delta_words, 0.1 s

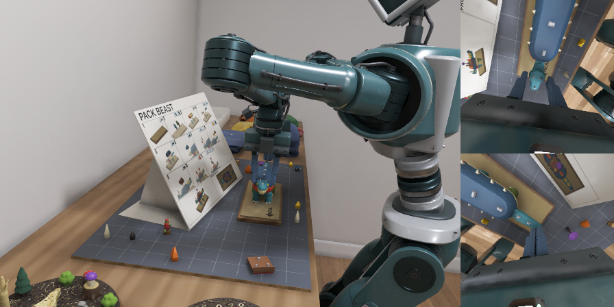R 138 350 1216, -1 100 0, -63 -1 78, 1. L 108 348 1010, 0 100 1, 99 0 -13, 38. Base. Camera 461, 2 28 96, 100 -7 0

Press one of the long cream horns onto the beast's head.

R right 0 tipaway 0 open 5 L left 2 up 28 near 1 tipaway 0
